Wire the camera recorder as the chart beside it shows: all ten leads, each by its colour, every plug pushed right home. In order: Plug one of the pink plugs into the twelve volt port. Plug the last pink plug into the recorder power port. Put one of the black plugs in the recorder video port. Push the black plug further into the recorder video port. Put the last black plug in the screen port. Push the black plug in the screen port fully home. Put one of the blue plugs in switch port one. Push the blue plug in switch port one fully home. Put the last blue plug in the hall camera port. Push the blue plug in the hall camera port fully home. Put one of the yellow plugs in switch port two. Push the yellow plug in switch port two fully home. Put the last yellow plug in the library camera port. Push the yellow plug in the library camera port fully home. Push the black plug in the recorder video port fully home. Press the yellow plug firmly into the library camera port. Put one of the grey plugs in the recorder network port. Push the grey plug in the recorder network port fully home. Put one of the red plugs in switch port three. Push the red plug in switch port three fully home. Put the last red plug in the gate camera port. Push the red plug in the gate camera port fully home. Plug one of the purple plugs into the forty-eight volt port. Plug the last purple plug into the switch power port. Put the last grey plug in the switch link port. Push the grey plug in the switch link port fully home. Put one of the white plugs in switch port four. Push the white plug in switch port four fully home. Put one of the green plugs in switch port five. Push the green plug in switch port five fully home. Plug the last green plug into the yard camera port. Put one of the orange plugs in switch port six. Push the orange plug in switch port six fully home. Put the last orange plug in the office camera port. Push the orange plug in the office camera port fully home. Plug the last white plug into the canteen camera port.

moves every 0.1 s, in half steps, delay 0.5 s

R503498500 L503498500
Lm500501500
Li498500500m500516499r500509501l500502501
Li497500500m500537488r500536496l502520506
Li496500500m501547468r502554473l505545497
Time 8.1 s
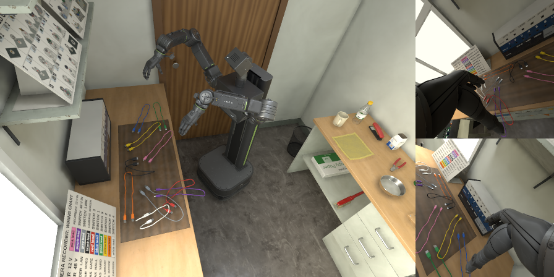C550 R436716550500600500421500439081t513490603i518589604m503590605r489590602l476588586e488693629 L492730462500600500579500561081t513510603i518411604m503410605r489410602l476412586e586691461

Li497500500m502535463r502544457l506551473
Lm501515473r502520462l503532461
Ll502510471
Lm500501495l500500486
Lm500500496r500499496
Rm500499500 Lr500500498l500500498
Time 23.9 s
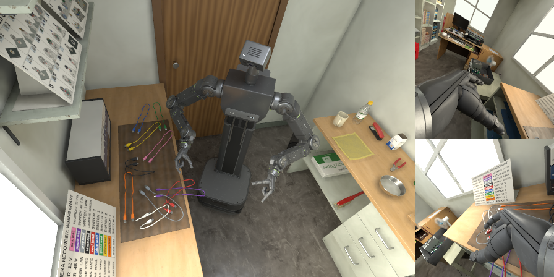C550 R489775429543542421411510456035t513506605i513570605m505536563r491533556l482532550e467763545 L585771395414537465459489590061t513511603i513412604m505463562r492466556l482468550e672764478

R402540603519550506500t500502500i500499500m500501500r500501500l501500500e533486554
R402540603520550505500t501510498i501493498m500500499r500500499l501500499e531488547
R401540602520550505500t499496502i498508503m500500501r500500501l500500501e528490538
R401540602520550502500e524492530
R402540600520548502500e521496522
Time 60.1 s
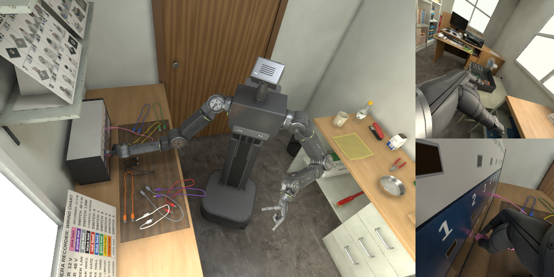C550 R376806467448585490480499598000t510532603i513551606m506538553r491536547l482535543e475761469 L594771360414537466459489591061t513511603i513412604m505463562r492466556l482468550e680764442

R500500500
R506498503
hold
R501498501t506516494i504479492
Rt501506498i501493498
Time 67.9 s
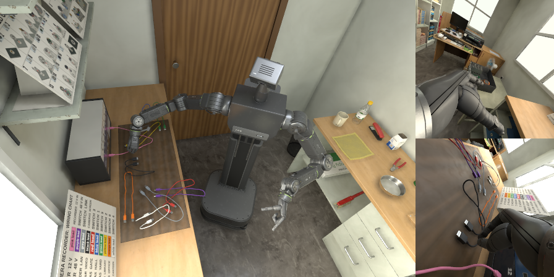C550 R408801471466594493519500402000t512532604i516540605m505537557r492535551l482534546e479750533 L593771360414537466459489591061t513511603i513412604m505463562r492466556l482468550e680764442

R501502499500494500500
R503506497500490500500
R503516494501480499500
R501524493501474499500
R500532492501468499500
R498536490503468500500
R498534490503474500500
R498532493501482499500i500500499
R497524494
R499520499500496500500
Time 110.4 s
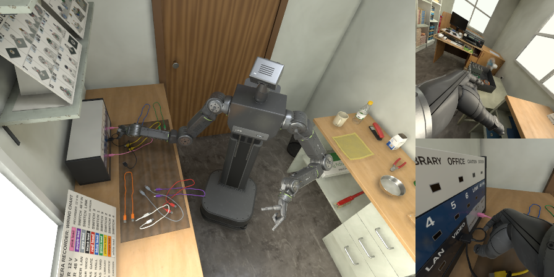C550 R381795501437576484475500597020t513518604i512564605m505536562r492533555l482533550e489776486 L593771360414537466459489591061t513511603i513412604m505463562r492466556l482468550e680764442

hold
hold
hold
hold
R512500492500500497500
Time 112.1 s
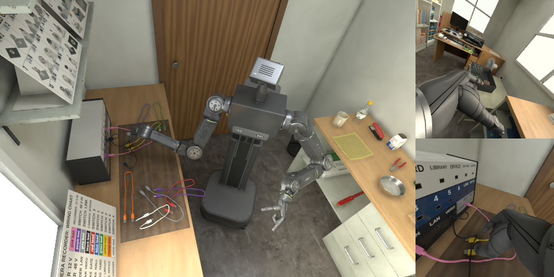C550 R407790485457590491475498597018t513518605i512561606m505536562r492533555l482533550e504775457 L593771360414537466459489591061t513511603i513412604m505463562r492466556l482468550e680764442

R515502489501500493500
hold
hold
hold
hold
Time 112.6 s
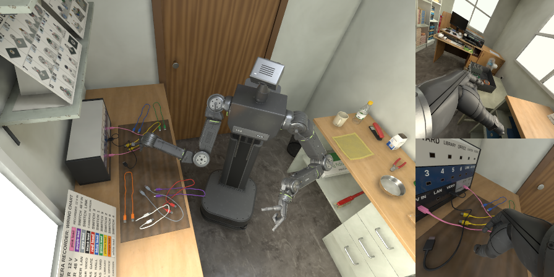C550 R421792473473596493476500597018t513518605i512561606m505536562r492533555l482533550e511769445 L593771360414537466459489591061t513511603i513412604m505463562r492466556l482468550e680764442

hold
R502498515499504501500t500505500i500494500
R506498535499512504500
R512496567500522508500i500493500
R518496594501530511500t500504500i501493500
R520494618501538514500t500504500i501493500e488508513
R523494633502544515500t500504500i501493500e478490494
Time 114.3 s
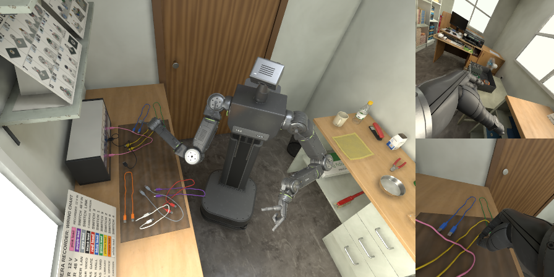C550 R429790519458590514528498596000t513532605i514543605m505536562r492533555l482533550e500765445 L593771360414537466459489591061t513511603i513412604m505463562r492466556l482468550e680764442

Rm500500497r500500498l501501498
hold
R501500501r500501499
Rm500500499r500501499l500500499
hold
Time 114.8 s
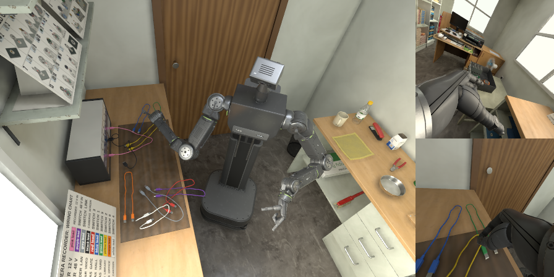C550 R432789534457587523543498590000t513534605i514542605m505537560r492534554l482533548e494766450 L593771360414537466459489591061t513511603i513412604m505463562r492466556l482468550e680764442

B500500501
Rt501505498i501495498 B502499508
B506497520
Rt501504498i501496498 B510496535
R499500499t500504498 B514494549
Ri500496499 B517493560
B519492569
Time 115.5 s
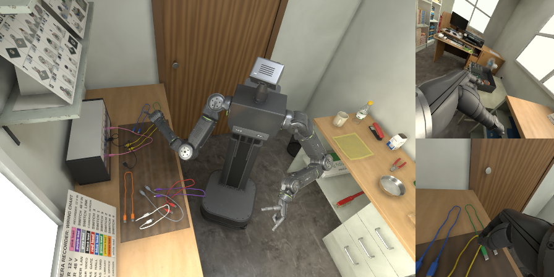C550 R432789534457587524544498590000t512534605i515542605m505537557r492535551l482534546e494766450 L593771360414537466459489591061t513511603i513412604m505463562r492466556l482468550e680764442

B521492574
B521492576
B521492574
B520492570
B518493562
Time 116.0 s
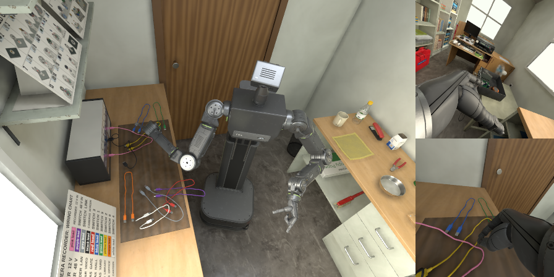C550 R422789498453587515526497596000t512534604i515543605m505537557r492535551l482534546e499766427 L613771357422537450443489581061t513511603i513412604m505463562r492466556l482468550e683764455

B514494552
B510495539
Ri501497499 B507497525
Rt501504499
hold
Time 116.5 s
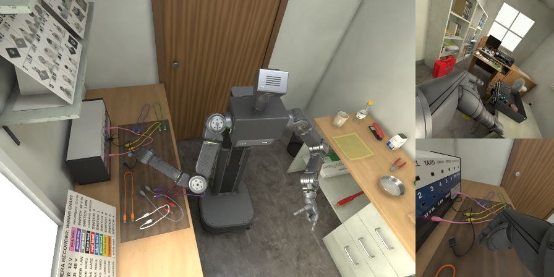C550 R419789450451587504503497600000t512533604i515542605m505537557r492535551l482534546e509766403 L639771360436537433425489565061t513511603i513412604m505463562r492466556l482468550e684764469

hold
Rt500504498
hold
hold
hold
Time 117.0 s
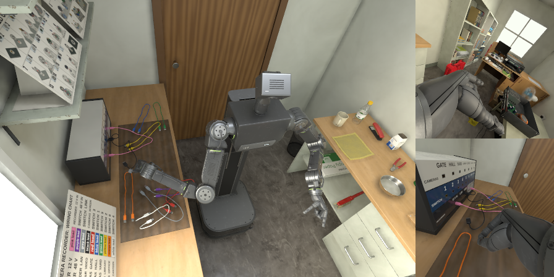C550 R422789431451587499493497600000t512533604i515541605m505537557r492535551l482534546e518766390 L649771363443537427419489557061t513511603i513412604m505463562r492466556l482468550e682764478

Ri500499499
hold
hold
hold
R497502506499504501500
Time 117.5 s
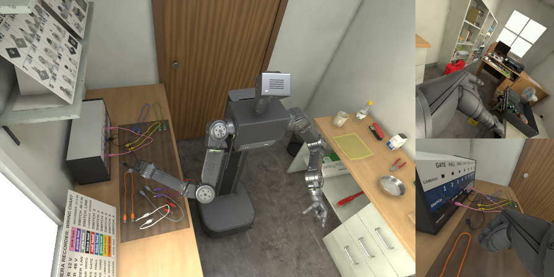C550 R422789431451587499493498600000t512532604i515540605m505537557r492535551l482534546e518766390 L649771363443537427419489557061t513511603i513412604m505463562r492466556l482468550e682764477

R496504510499510504500
R494510519499520507500
R492514527501528511500t500504499
R488518535502536513500
R486518539502540515500
R485520540502542515500
R485522540502544515500i500501499
R485522540502544515500
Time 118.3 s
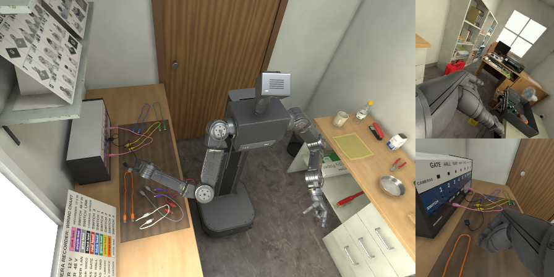C550 R421791433448585503502498600000t512532604i515540605m505537557r492535551l482534546e516766391 L649771363443537427419489557061t513511603i513412604m505463562r492466556l482468550e682764477

R485522540504546517500e454492510
R484522539504544517500e448484504
R482524538505542515500e443476500
R479532529505536512500e442478504
R476540521503528508500e446486516
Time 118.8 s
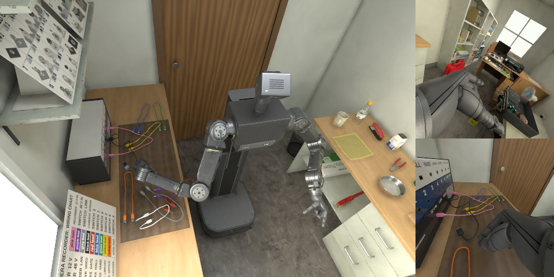C550 R418795441443580520530498595000t512531604i515540605m505537557r492535551l482534546e509766393 L649771363443537427419489558061t513511603i513412604m505463562r492466556l482468550e682764478

R471548511502518507500e452496527
R469550504
R473544500499504501500t500504498
R480534498
R489518498
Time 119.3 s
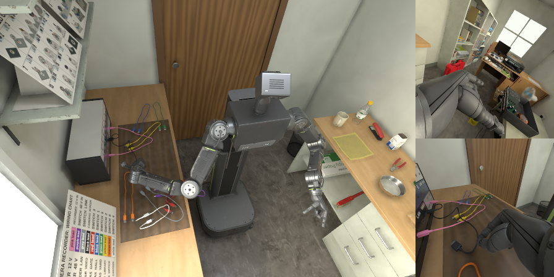C550 R414800449443573538555499583000t512531604i515540605m505537557r492535551l482534546e498763395 L649771363443537427419489558061t513511603i513412604m505463562r492466556l482468550e682764477

hold
hold
hold
hold
hold
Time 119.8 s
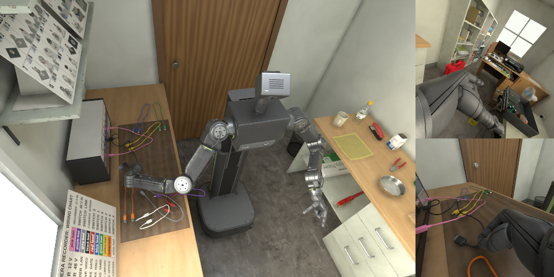C550 R409808449444572541559500581000t512531604i515540605m505537557r492535551l482534546e492763400 L649771363443537427419489558061t513511603i513412604m505463562r492466556l482468550e682764477

hold
R492500509500502500500
R481502518i501501500
R465502533499506499500
R451506542499508499500t500503499
R450510544499508499500
R454516539499506499500
R468516530
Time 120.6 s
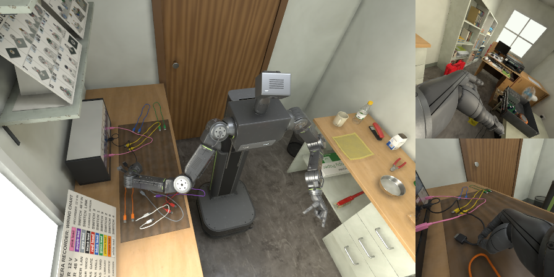C550 R408809449444572541559500581000t512531603i515540605m505537557r492535551l482534546e491763400 L649771363443537427419489557061t513511603i513412604m505463562r492466556l482468550e682764477

R481514518497502500500
R492510509t500498500i499506501m500500501r500500501l500500501
Rt500489501i498517503m500500503r500500502l500499502
Rt500483501i497525502m500500505l500499503
R500498503i498522500r500500502
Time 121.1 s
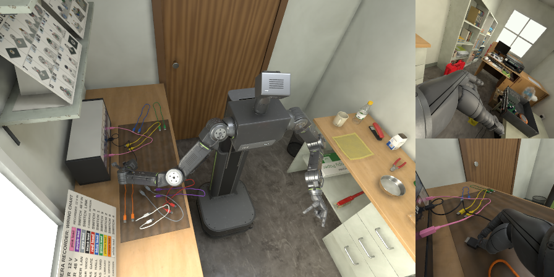C550 R400811456447572544563499578000t512531603i516540605m505537557r492535551l482534546e480761410 L649771363443537427419489558061t513511603i513412604m505463562r492466556l482468550e682764477

Ri499512498r500500502
Rt500498500i499504499l500500501
Rt501500500
Rt501501500i500499500r500499501
R500504503
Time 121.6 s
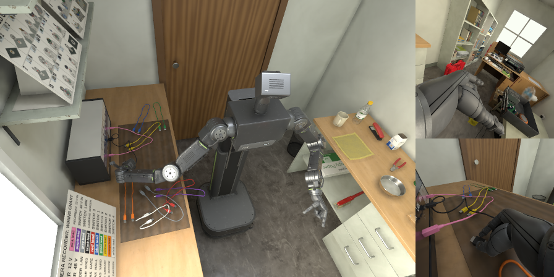C550 R397813458447573543564500577015t512519604i514557608m505536561r492535553l482533549e477760414 L649771363443537427419489557061t513511603i513412604m505463562r492466556l482468550e682764477

R500508503t500501500i500499499
R499516504
R499520504i499499500
R499522504t500501500
R499518504i500499500
hold
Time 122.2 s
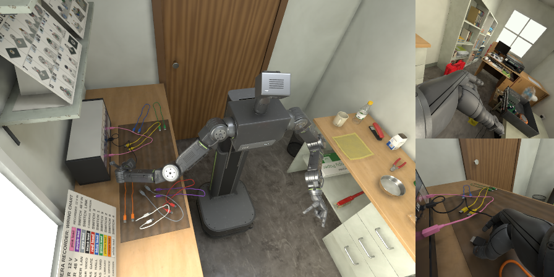C550 R397813458447573543564500577023t512515604i513564606m505537562r492534555l482533550e476760414 L649771363443537427419489557061t513511603i513412604m505463562r492466556l482468550e682764477

hold
hold
hold
hold
hold
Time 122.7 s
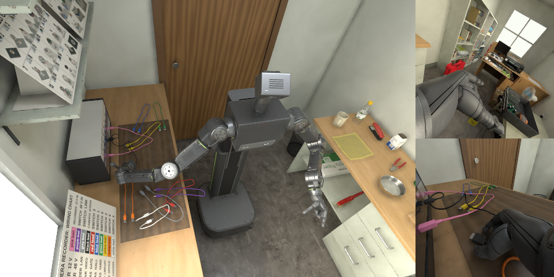C550 R397817458447573543564500577021t513516604i513562605m505537562r492534555l482533550e474760418 L649771363443537427419489557061t513511603i513412604m505463562r492466556l482468550e682764477

hold
Rt500505500i500495500
hold
Ri500495500
Rt500504500i500495500
Rt499504500i500495500
Rt499504500i500494500
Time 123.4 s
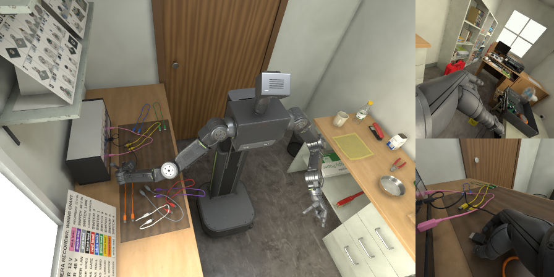C550 R397817458447573543564500577021t513516604i513562605m505537562r492534555l482533550e474760418 L649771363443537427419489557061t513511603i513412604m505463562r492466556l482468550e682764477

Rt499504500i500494500
Rt499502499i500497499
Rt500508498i501491497m500500499r500500499l501500499
Rt501513497i502487496m500500497r500500497l501500498
Rt500509498i501491498
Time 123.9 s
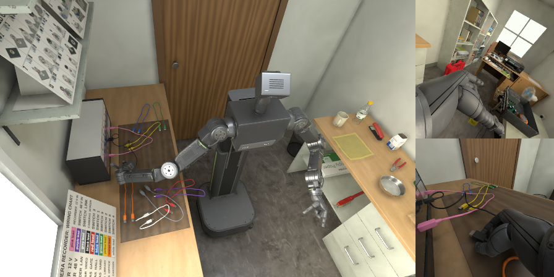C550 R397817458447573543564500577011t513523605i513555606m505537562r492534555l482533550e474760418 L649771363443537427419489557061t513511603i513412604m505463562r492466556l482468550e682764477

Rt500508498i501493498m500500497l501500498
Ri501493498m500500497r500500498l500500498
Rr500500498
Rm500500498l500501499
Rr500501499l500501499
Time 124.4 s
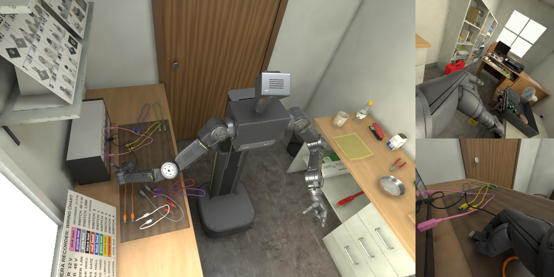C550 R397817458447573543564500577008t513523605i513552605m506537560r492534554l482533548e474760418 L649771363443537427419489557061t513511603i513412604m505463562r492466556l482468550e682764477

Rt500510498i501491498
R501494501t500513496i502488496m500500498r500501498l500501499
R503488503t501515496i503486495l500501498
R510470504t501514496i502487495m500500498r500500498
R520450507m500501498r500501498e531504450
R534428510l500501499e546504431
R545412513500498500500t502516495i503485495e551500425
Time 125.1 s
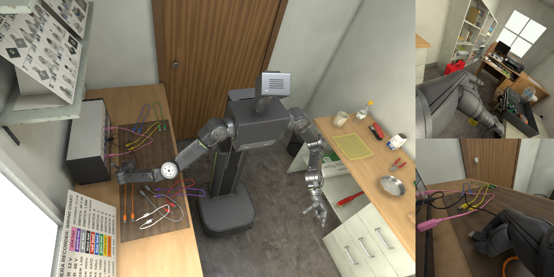C550 R397817458447573543564500577009t513523605i513552606m506537556r492534551l482534546e474760418 L649771363443537427419489557061t513511603i513412604m505463562r492466556l482468550e682764477

R551406519501492499500t502519494i503483493m500500499r499501499e557502428
R550404526501484499500t502521493i503480492
R536402532501468499500t503523492i504478491
R519400539499452499500t503525491i503476489
R502394542500436497500t506526490i502475488
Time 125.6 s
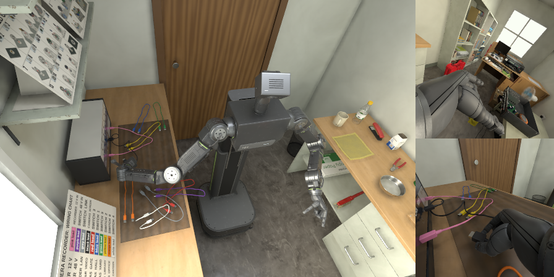C550 R401807459447573543563501578009t512524605i513551605m506538553r492535548l482535543e481761408 L649771363443537427419489557061t513511603i513412604m505463562r492466556l482468550e682764477

R493390547500426497500
R488386549503422497500e487492502
R486384549503420497500e470502527
R484390548504422498500e457508550
R482400541503428500500e448506561
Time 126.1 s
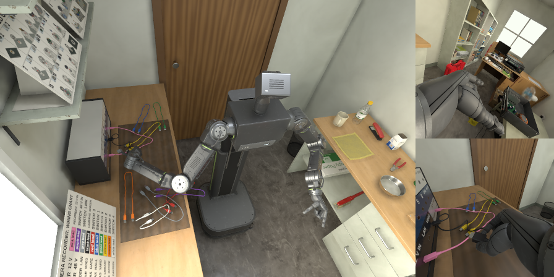C550 R407788465440575527543502590008t511524604i513551605m506538553r491536547l482536543e490760397 L649771363443537427419489557061t513511603i513412604m505463562r492466556l482468550e682764477

R486422530503442500500
R491444519501460499500
R496468510501476499500
Rt503520493i503482493
Rt503513496i502488496
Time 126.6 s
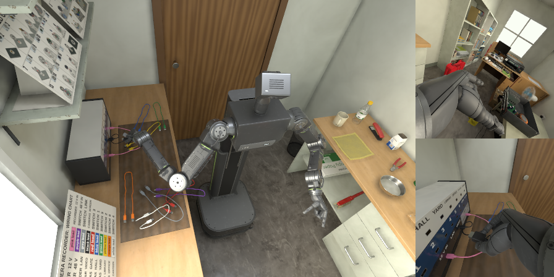C550 R404769472435576497497501600008t512524605i513551605m506538553r491536547l482536543e487759399 L649771363443537427419489557061t513511603i513412604m505463562r492466556l482468550e682764477

Ri501488496
hold
hold
hold
R500500503
